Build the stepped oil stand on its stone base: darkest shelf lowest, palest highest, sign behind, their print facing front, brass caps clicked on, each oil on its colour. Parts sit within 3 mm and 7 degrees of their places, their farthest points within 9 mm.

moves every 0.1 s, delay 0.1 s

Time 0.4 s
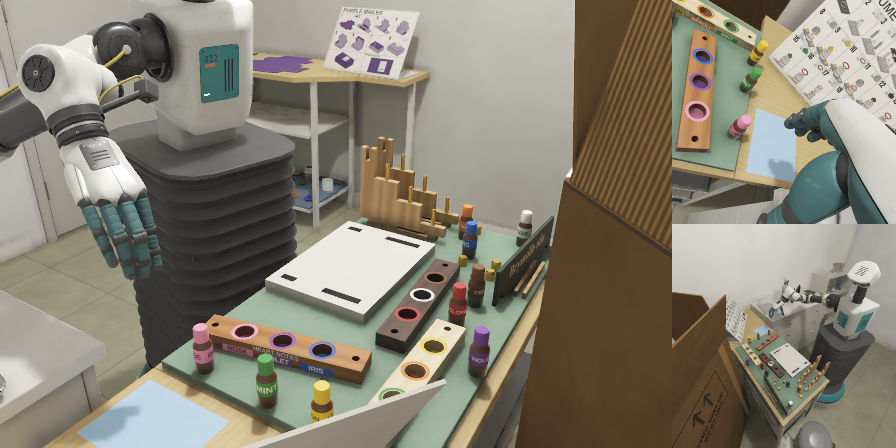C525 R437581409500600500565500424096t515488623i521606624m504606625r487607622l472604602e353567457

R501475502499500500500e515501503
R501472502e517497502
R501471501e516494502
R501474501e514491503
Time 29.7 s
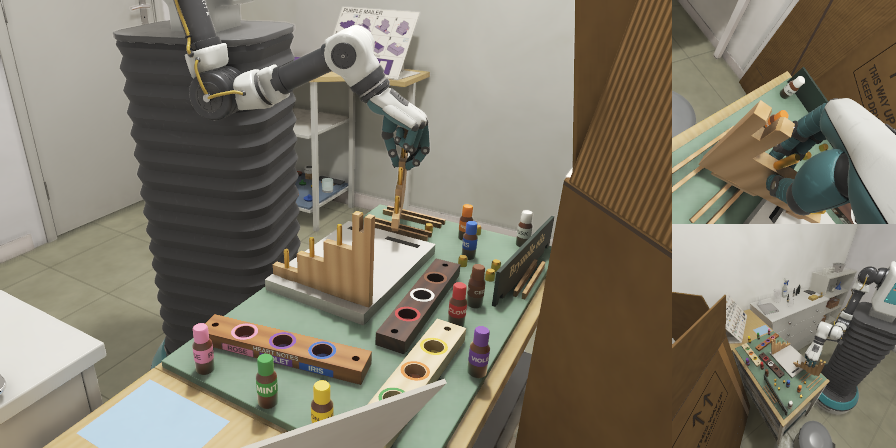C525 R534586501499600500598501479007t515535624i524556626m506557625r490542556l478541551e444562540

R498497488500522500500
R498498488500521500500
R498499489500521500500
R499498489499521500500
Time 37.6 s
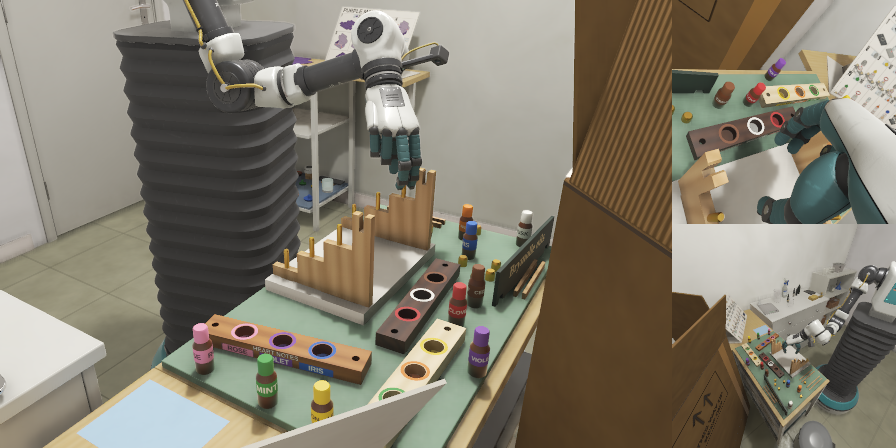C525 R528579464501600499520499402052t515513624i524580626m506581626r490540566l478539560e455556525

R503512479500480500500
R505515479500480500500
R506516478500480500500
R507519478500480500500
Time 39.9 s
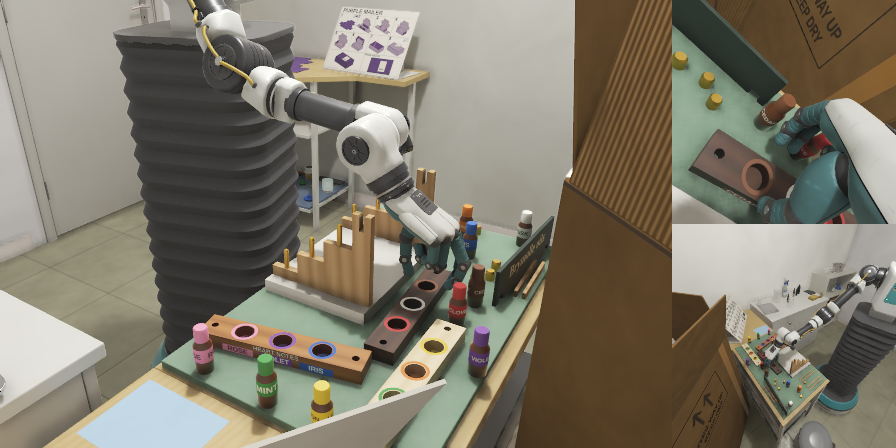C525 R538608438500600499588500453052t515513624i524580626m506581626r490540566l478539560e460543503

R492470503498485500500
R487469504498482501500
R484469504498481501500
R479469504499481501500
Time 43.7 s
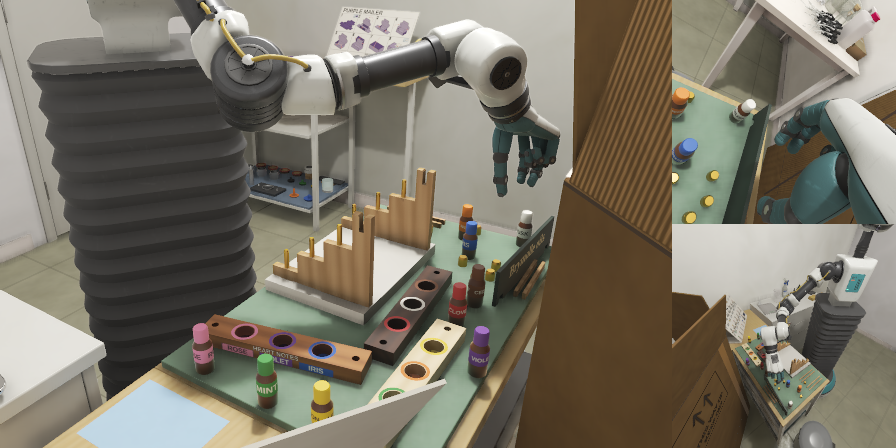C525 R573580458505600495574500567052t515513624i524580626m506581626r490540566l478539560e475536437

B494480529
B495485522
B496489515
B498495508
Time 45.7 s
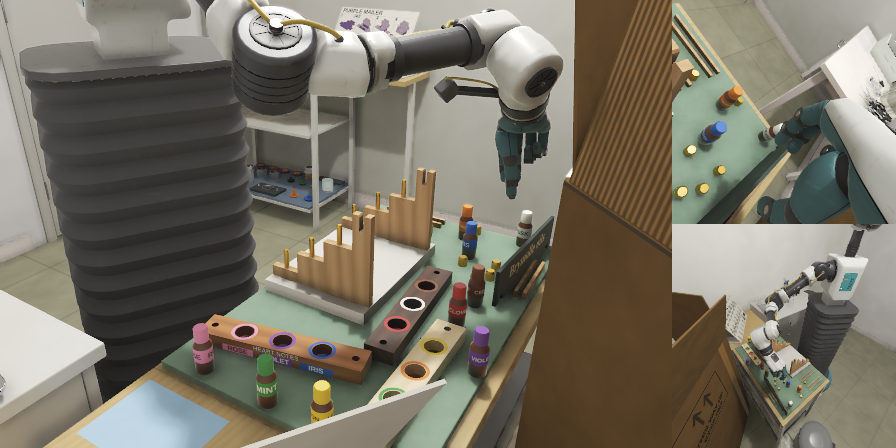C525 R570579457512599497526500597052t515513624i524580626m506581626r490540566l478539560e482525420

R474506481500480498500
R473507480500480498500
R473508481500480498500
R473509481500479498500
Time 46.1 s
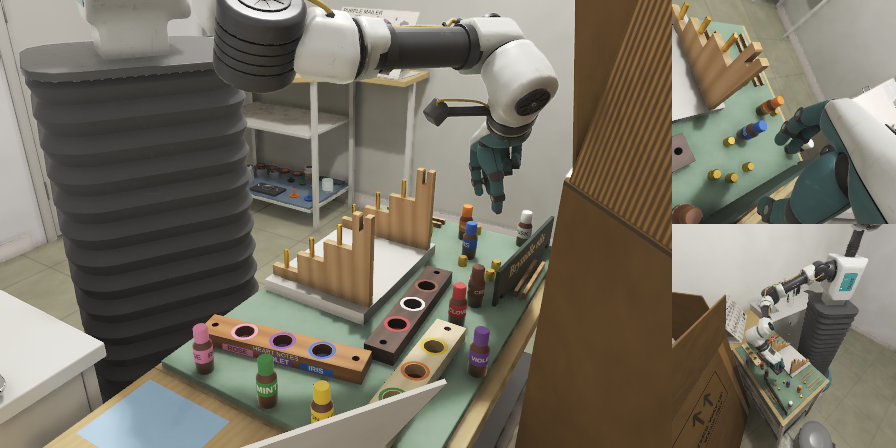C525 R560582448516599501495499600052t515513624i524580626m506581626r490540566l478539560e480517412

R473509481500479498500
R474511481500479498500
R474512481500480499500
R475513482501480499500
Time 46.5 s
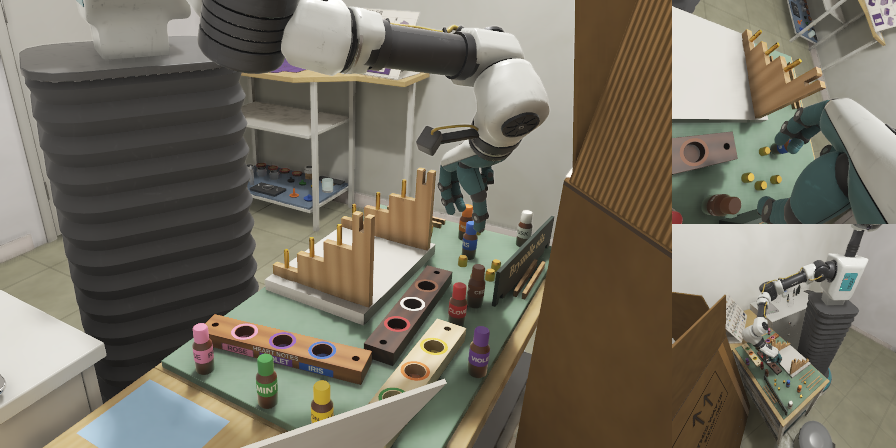C525 R549587441518598506467500594052t515513624i524580626m506581626r490540566l478539560e478512409

R475514482501480498500
R476516483501479498500
R477518483501479498500
R480519486501479499500
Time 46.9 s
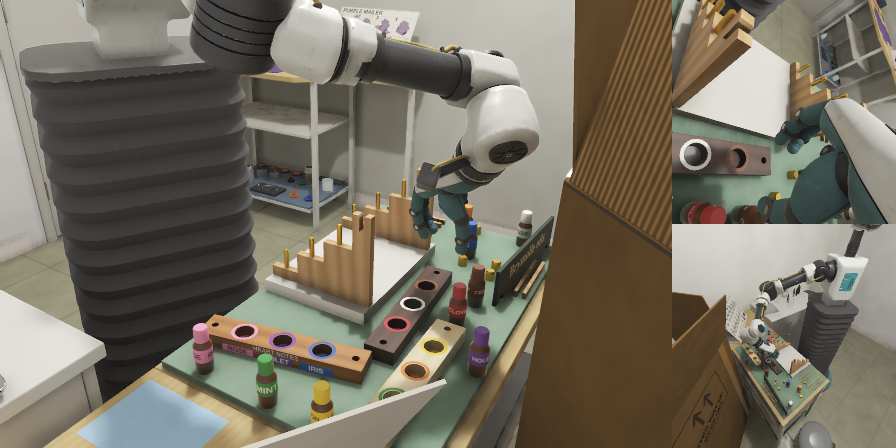C525 R540593434518598513443500582052t515513624i524580626m506581626r490540566l478539560e476513408

R482521487501480499500
R485523490501481499500
R488524491501481499500
R493522495501484499500
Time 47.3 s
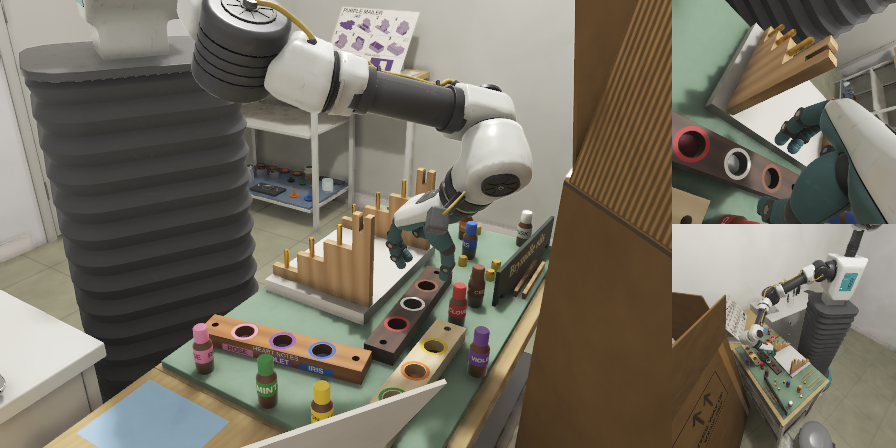C525 R533602428515597519423499563052t515513624i524580626m506581626r490540566l478539560e475521412

R496518499500488499500
R498510501
hold
hold
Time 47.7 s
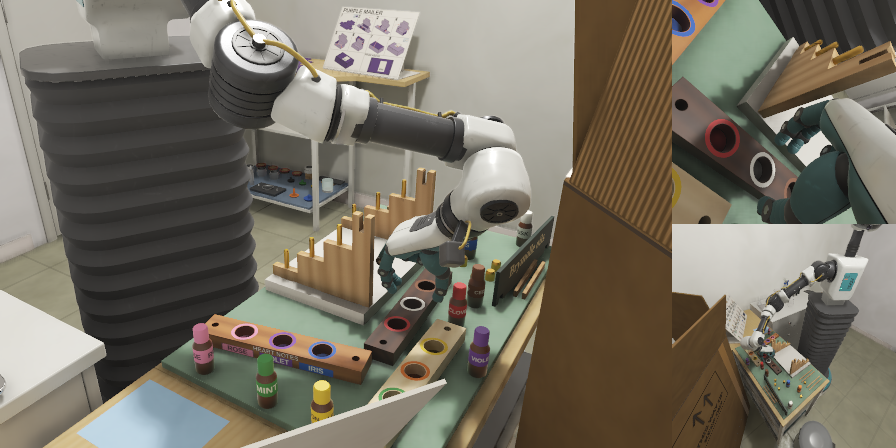C525 R531609427513596523413500549052t515513624i524580626m506581626r490540566l478539560e477530420

R499498501500500500500
hold
hold
R499503502499500500500
R499508502
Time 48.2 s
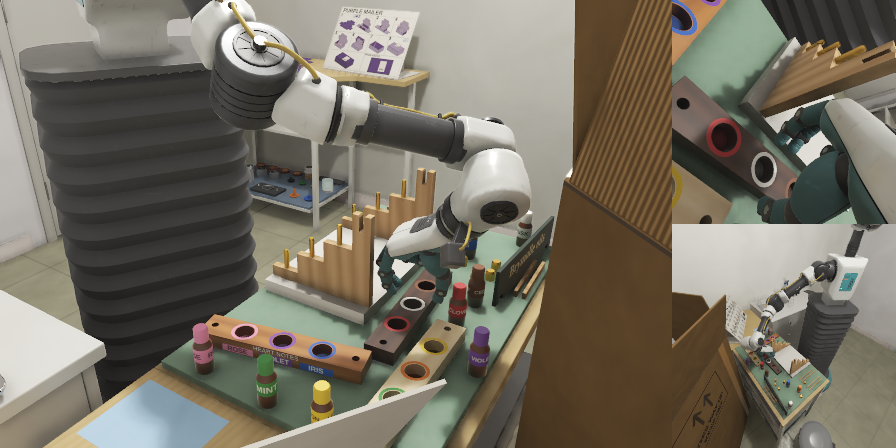C525 R531610427513597523413500549052t515513624i524580626m506581626r490540566l478539560e477530420

R499513503
R499512502t500506500i500495500m500494500
R499509502
R499505501t500506500i500495500
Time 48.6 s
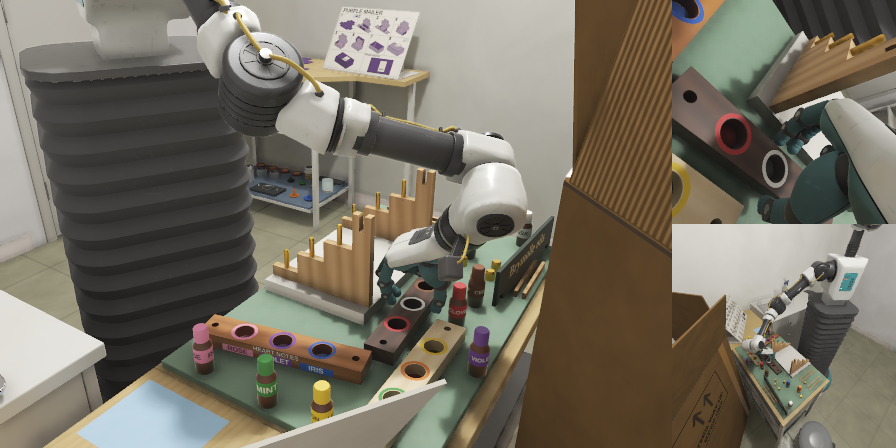C525 R531615427512597522413500549048t515515624i524578626m506578626r490540566l478539560e478534424

R499502501t500504500i499500500m500500499
Rt500500499
Rt500505499i499496499m500496499
Rt501510498i500492499m500493499r500500497l501501498
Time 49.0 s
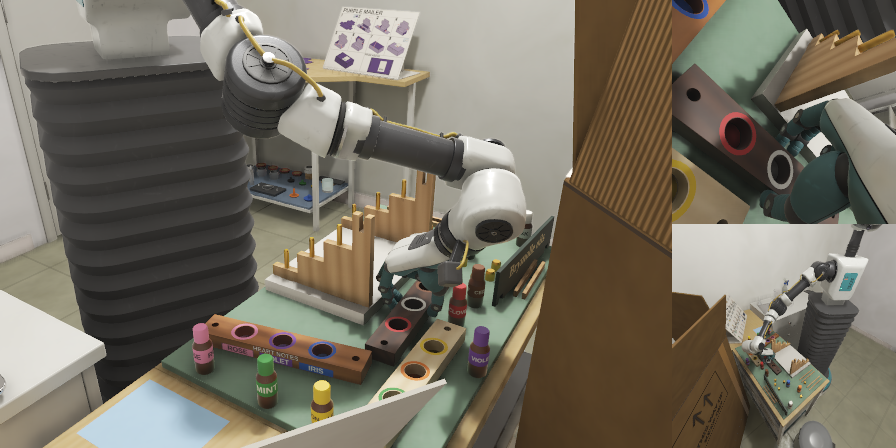C525 R531616427513597522413500549043t515519624i523577626m506577625r490540566l478539560e479535426

Rt501515497i500490498m500491498
Ri500492499r500500497l501501497
Rt501516497m500493498r500500497l501500497
R499492501i499493499r500500497
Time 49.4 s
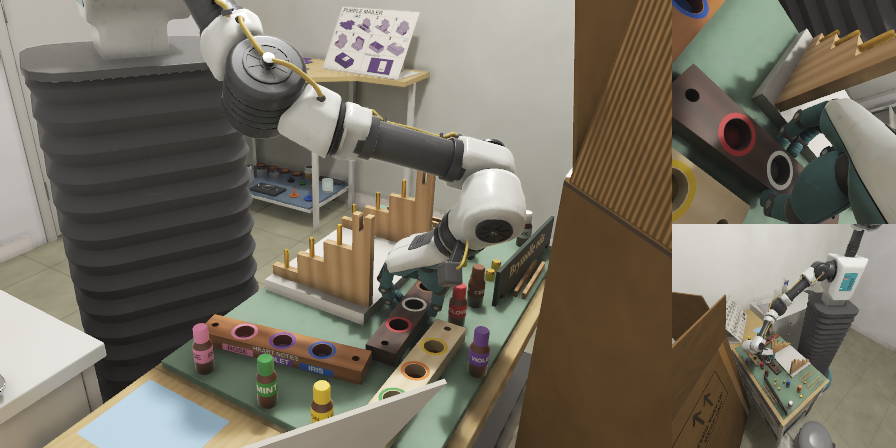C525 R531616427513597522413500549039t515520624i524574625m506574625r490540563l479540557e479535426

R500481501r500500497l500500498
R502467502r500500497l500500498
R505455506
R510448512500499500500r500501497l500501498
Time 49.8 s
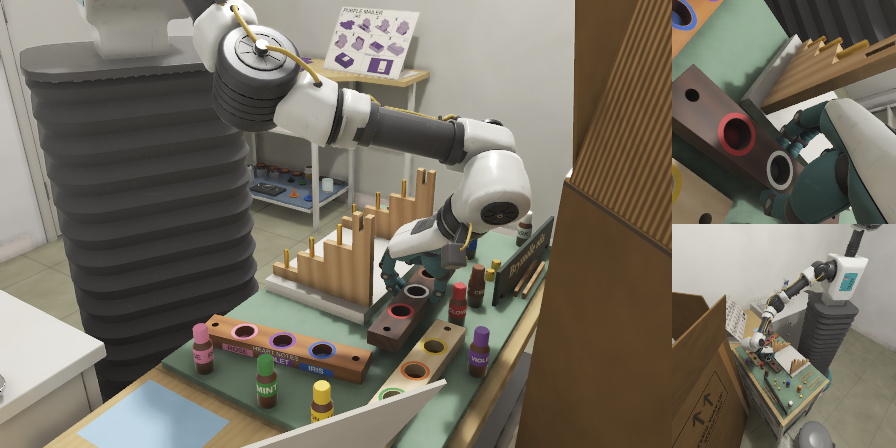C525 R531608428513597522413500549039t515520624i524574625m506574625r490540559l479540554e477531421

R514446517
R516448522
R516449526r500501499l500501498
R514451530
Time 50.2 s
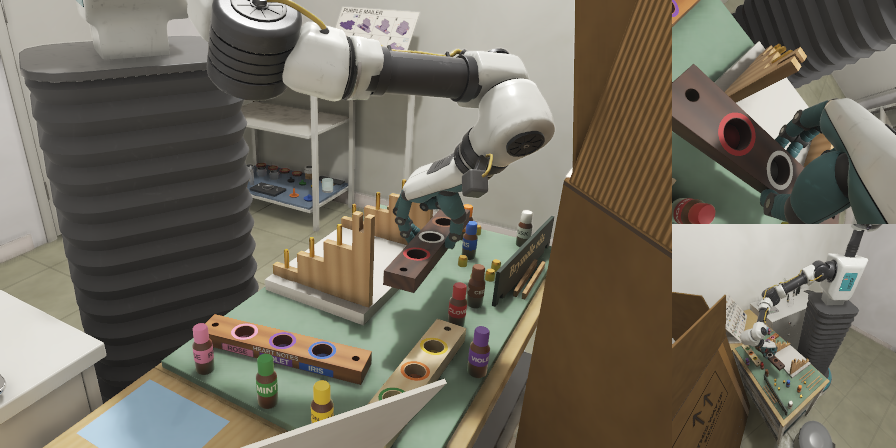C525 R537589434513597522412501548039t515520624i524574625m506574625r490541557l479541552e478520413

R510453534500499500500
R504458540r499501499
R495465544501498500500
R483476546501498500500
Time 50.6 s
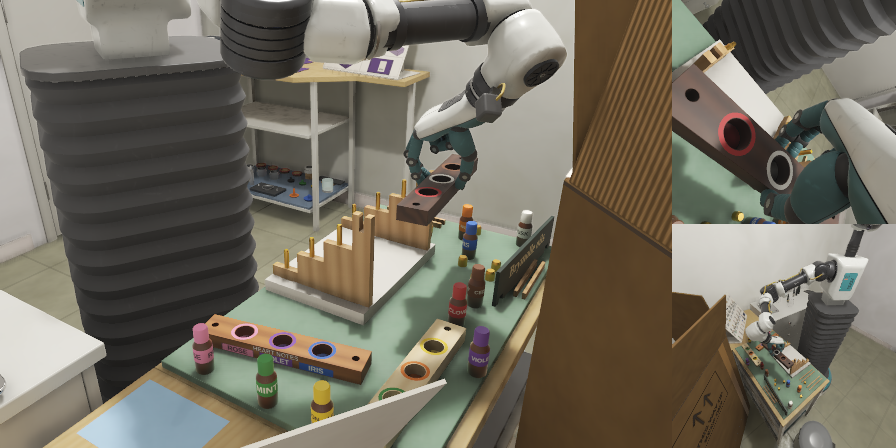C525 R541572448512597522412501547039t515520624i524574625m506574625r490542556l478541551e482514412

R472488545500497500500
R463501542500497500500
R458511536
R456519530501498500500
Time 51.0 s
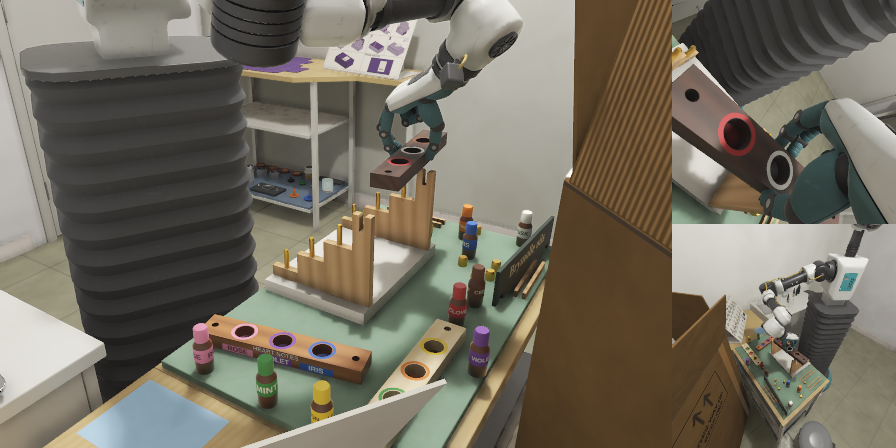C525 R532568463512597522410501544039t515520624i524574625m506574625r490542556l478541551e480510410

R456523524501498500500
R462523518501497501500
R472520512
R483515507
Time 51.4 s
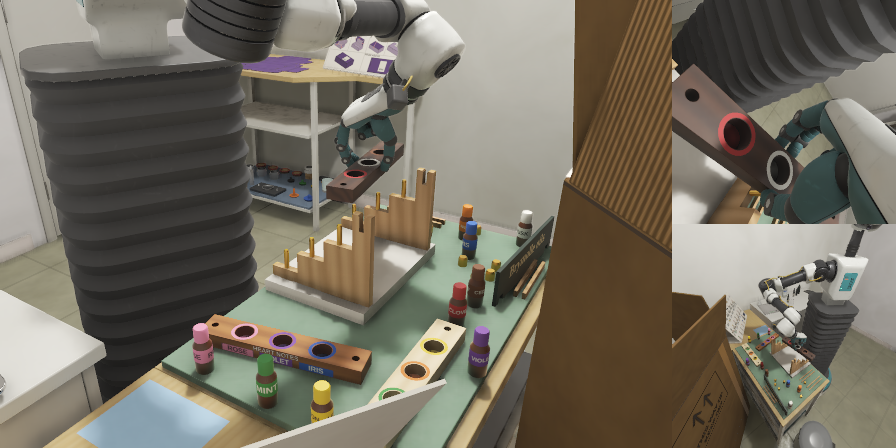C525 R514578474511597523409500541039t515520624i524574625m506574625r490542556l478541551e476509407

R492507503500499500500
hold
hold
hold
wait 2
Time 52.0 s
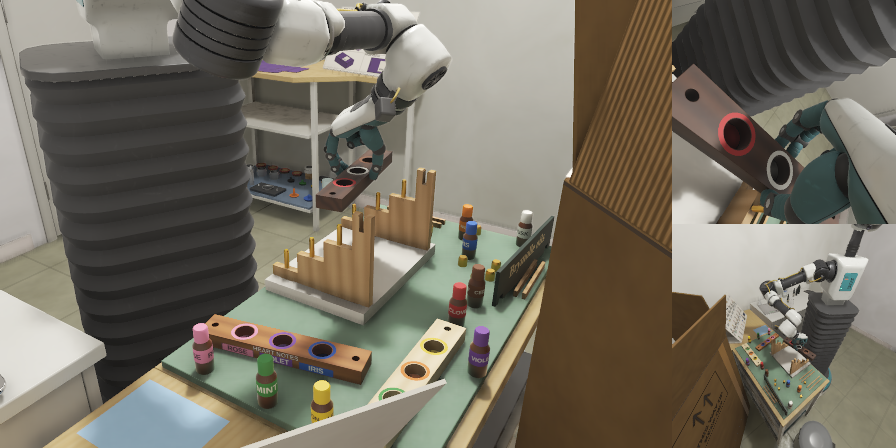C525 R511581474510597523408500540039t515520624i524574625m506574625r490542556l478541551e473513407

R501499502
hold
R501499502
hold
hold
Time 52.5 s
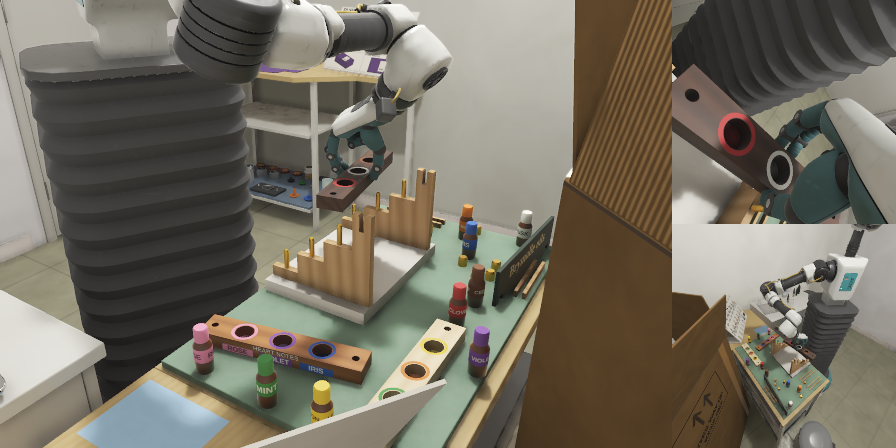C525 R511581475510597523408500540039t515520624i524574625m506574625r490542556l478541551e473514407

R500499501
B501502495
B502509482
B504518463
B507526448
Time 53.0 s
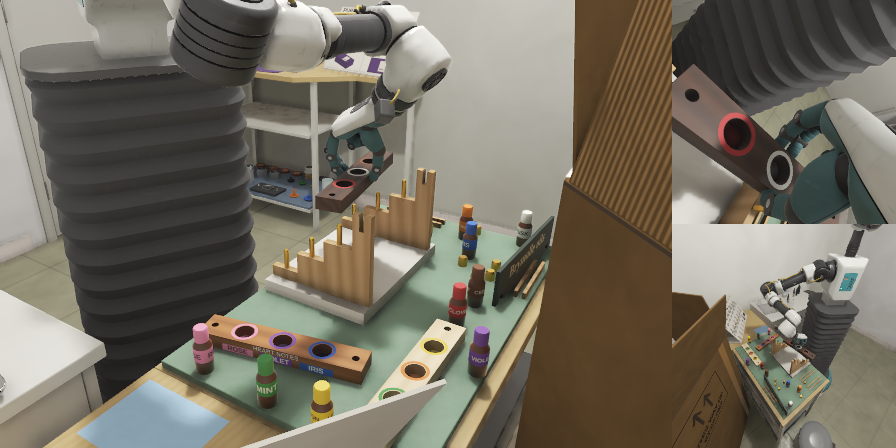C525 R511581473510597523409500542039t515520624i524574625m506574625r490542556l478541551e470515408

B508531440
B508531440
B507526448
B505518462
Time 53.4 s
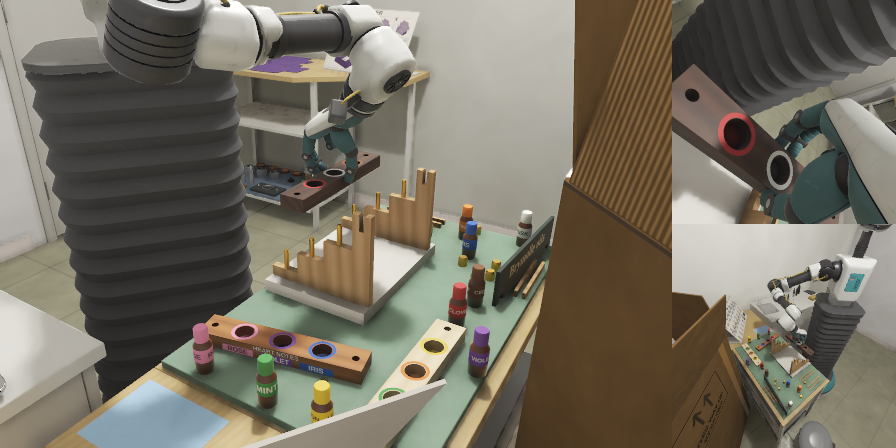C525 R500581472514597521417500556039t515520624i524574625m506574625r490542556l478541551e450515413

B502508482
hold
hold
hold
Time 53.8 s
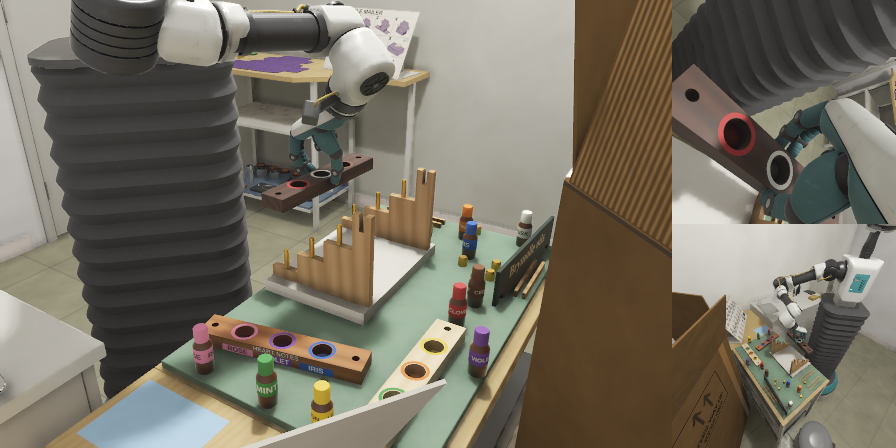C525 R496581471516597520421500562039t515520624i524574625m506574625r490542556l478541551e442514415

hold
hold
hold
hold
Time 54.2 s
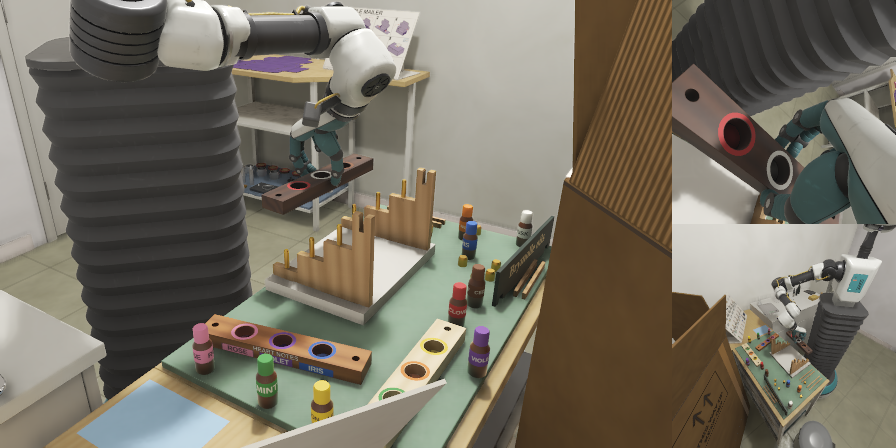C525 R496581471516597520421500561039t515520624i524574625m506574625r490542556l478541551e442515415

hold
R500507500500499500500
R500516500500498500500
R501525500500496500500
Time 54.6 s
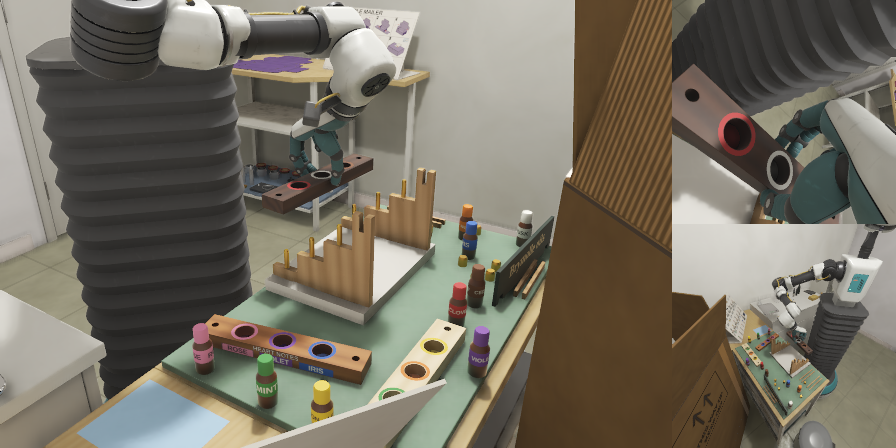C525 R496582471516597520421500561039t515520624i524574625m506574625r490542556l478541551e441516416

R501529500499495500500
R501527501499494500500
R500521501499495500500
R500511501
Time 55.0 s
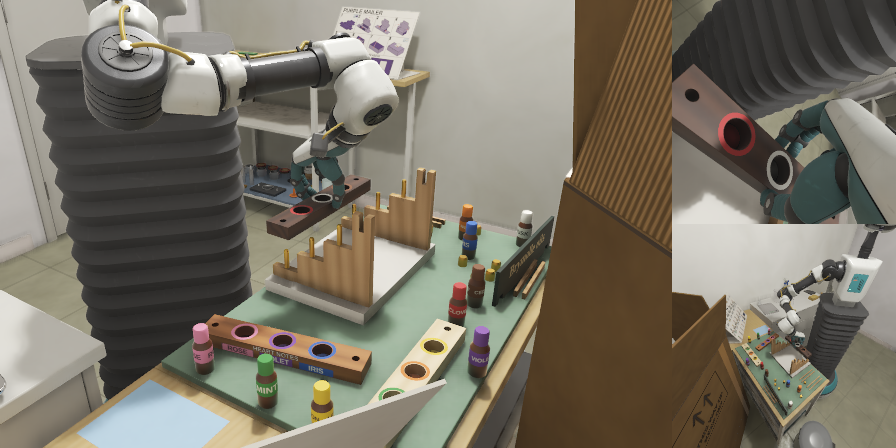C525 R496593470514597521417500556039t515520624i524574625m506574625r490542556l478541551e438533426

hold
R500499501
hold
hold
R500502501
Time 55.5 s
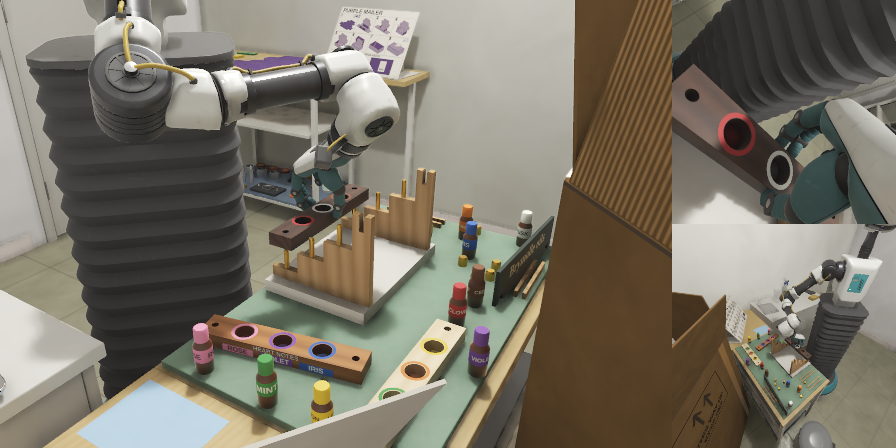C525 R496596470514597521416500554039t515520624i524574625m506574625r490542556l478541551e438537430

R500505501
R500506501
R500505501
R500504501
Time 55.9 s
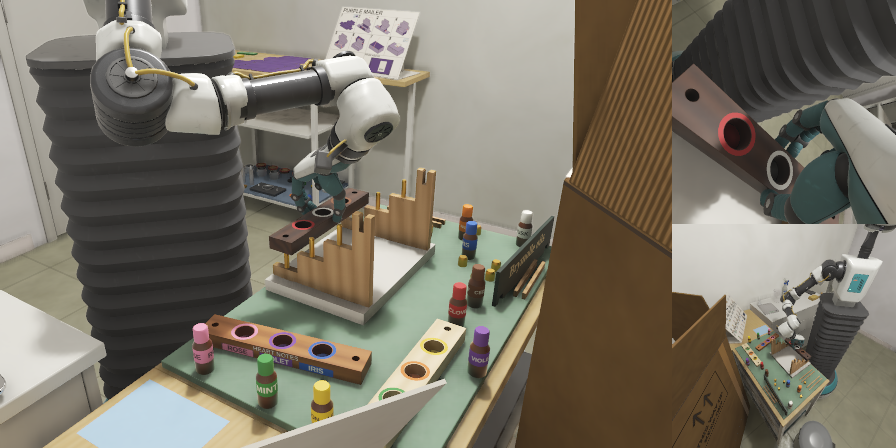C525 R496598470514597521416500554039t515520624i524574625m506574625r490542556l478541551e437539431

R500504501
R500505501
R500506501
R500504501
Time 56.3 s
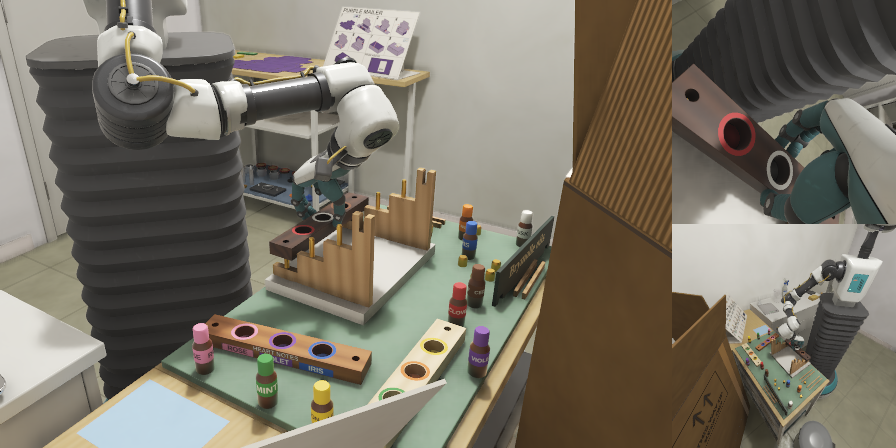C525 R496601470514597521416500554039t515520624i524574625m506574625r490542556l478541551e437541433

R500501501499499500500
hold
hold
hold
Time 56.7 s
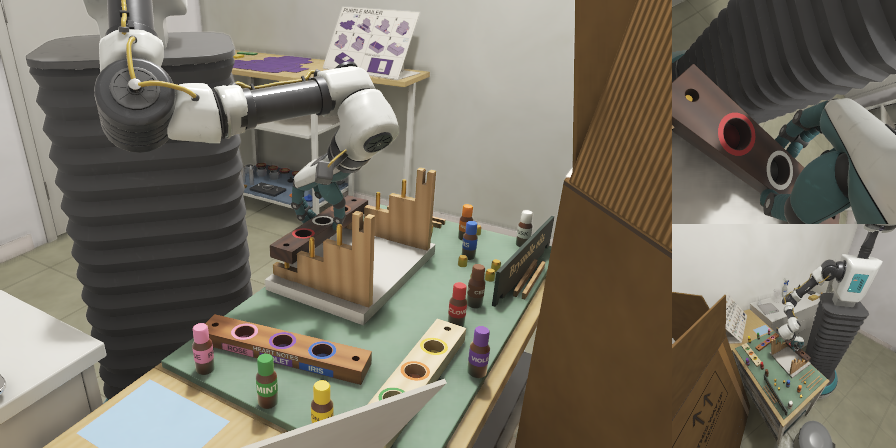C525 R496602470513597520416501554039t515520624i524574625m506574625r490542556l478541551e437543435

R500502501500500501500
R500507502
R500509502
R500508501
R499506501
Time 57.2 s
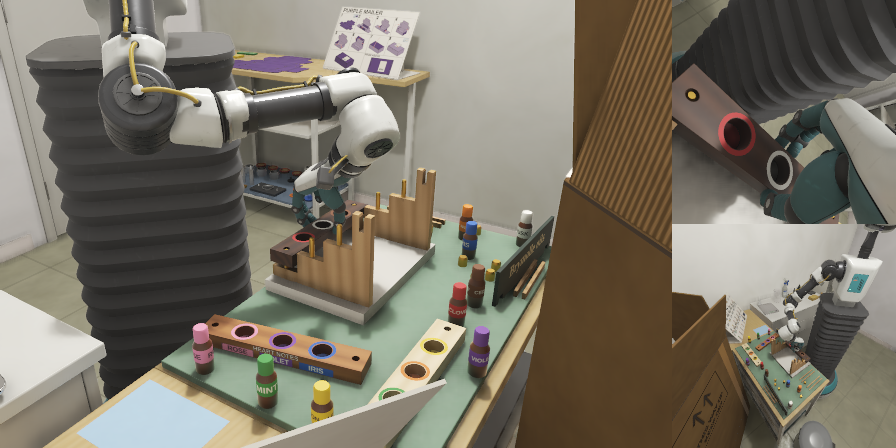C525 R496604471513597521416500554039t515520624i524574625m506574625r490542556l478541551e437545437

R499504501
R500501501
hold
hold
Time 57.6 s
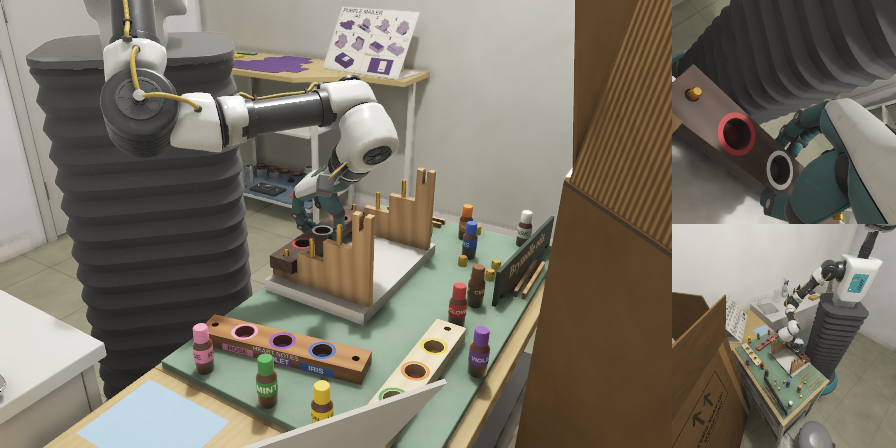C525 R496607471513597520416500554039t515520624i524574625m506574625r490542556l478541551e437546439

hold
R500499501t501508499i500496499m500496499
Rt501500500i500499500m500499500
Rt500498500i500502500m500502500
Rt500496500i500504500m500504500
Rt500496500i500505500m500505500
hold
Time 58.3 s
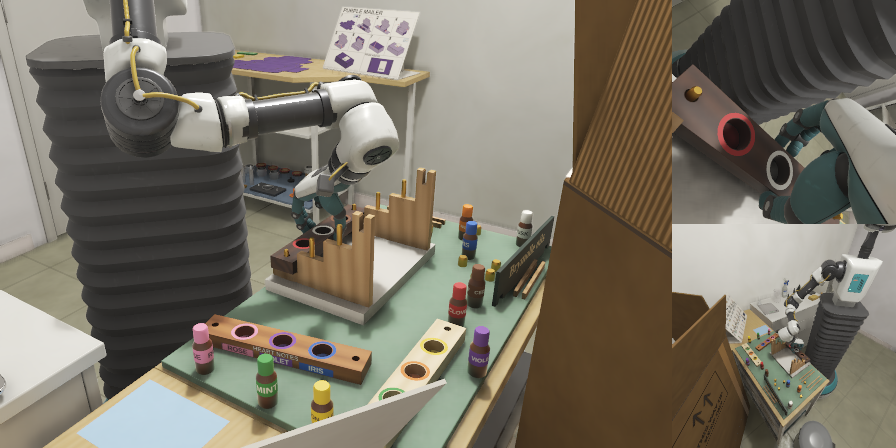C525 R496607470513597520416500554045t515517624i524577625m506577625r490542556l478541551e437546439

Rr500498503l500499501
Ri500501500r500499506l501498505
R500493501500501500500t500499500m500501500r500499505l500499504
R500484501500503500500l500500505
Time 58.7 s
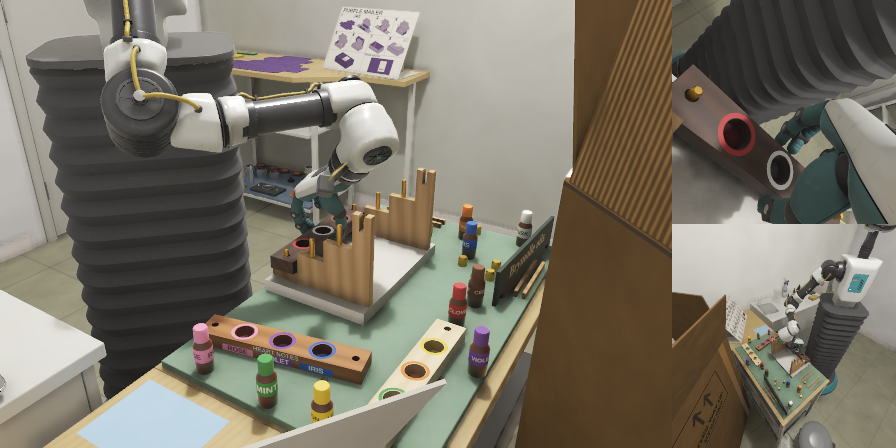C525 R496607471513597520416500554051t515514624i524580625m506580625r490540560l478540553e437546439

R500477501498507501500r500500502l500499504
R500477501496512503500r500500502l501499504
R500480502495516504500
R500484503495518505500r500500502
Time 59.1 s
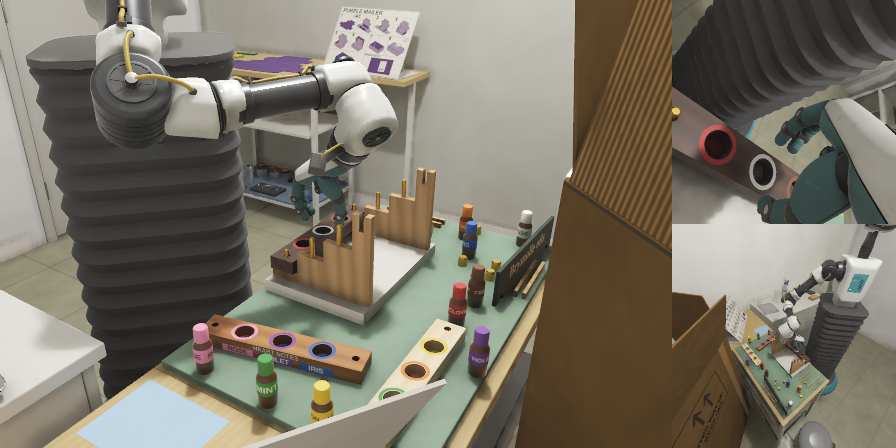C525 R496599470513598516422500563052t515514624i524580625m506580625r490540563l478539558e437541432

R500488503496517505500r500500502
R500493502497514504500r500500502
R500497501498509502500r500500502
hold
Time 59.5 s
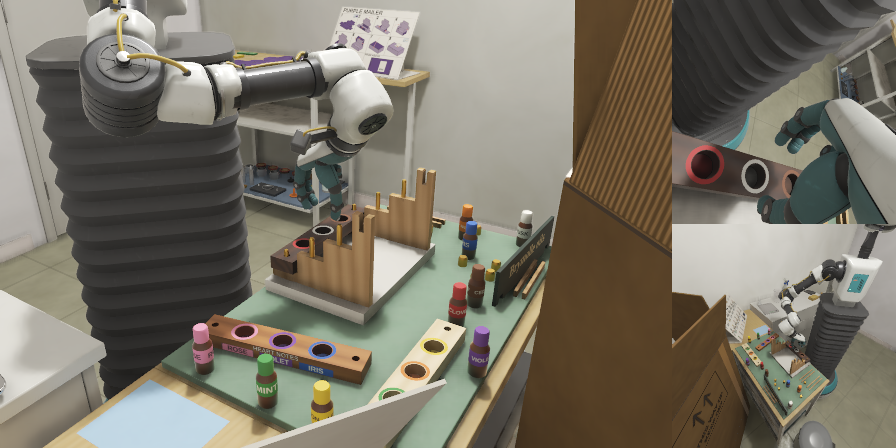C525 R496595471509599508437499578052t515514624i524580625m506580625r490540565l479539559e436534427

hold
hold
B496500500
B483499500
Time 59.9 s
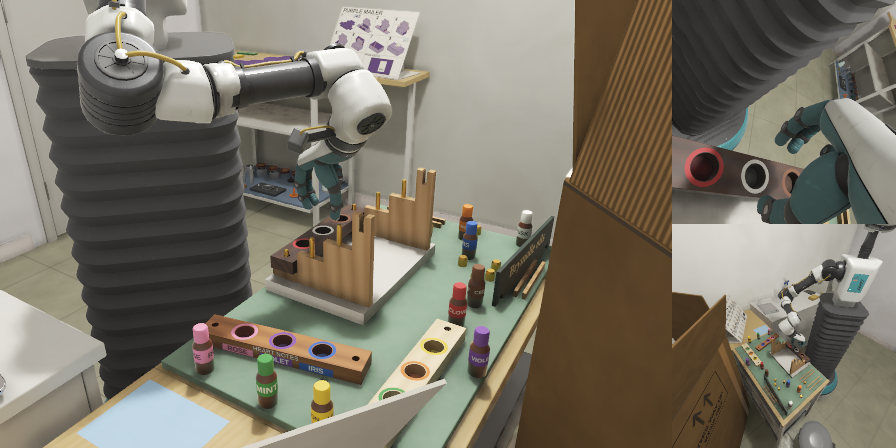C525 R496595471509599508439500579052t515514624i524580625m506580625r490540566l479539559e436534426

B467499500
B456499499
B455499499
B465498499
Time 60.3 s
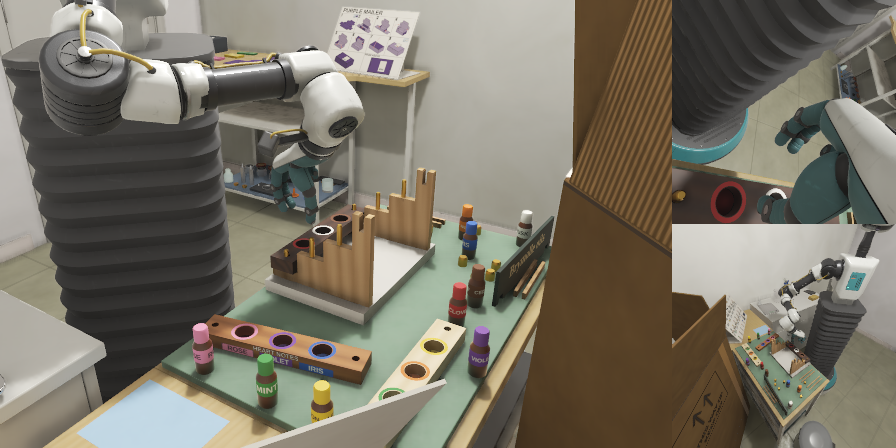C525 R483596467509599508439500579052t515514624i524580625m506580625r490540566l479539559e425533423

R504499502 B481499500
hold
hold
hold
